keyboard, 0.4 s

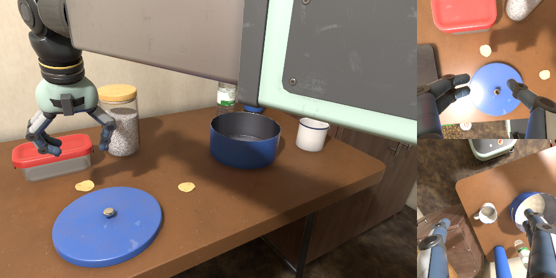R 352 147 703, 0 100 0, -97 0 -26, 126, tips 0 -75 146, 12 74 147, -12 74 147. L -233 265 460, -11 97 21, 93 3 36, 62, tips 0 45 144, 12 -34 134, -12 -34 134. Camera 412, 2 46 89, 100 -4 0

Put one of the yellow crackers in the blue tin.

L> a24 f72 w48 i4 e3 j3 x12 thumb 0 -6 -9 index 0 3 -3 middle 0 3 -3
